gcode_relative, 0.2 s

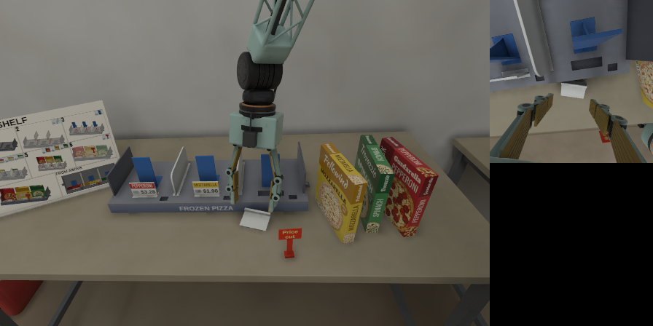R 549 -439 93, 7 23 -97, -97 26 -1, 96. Base. Camera 494 153 625, 10 -82 -57, -100 -8 -6

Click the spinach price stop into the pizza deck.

G91 G1 X-1.0 Y0.2 Z-11.4 A0.3 B-0.2 C-0.3 S96.4
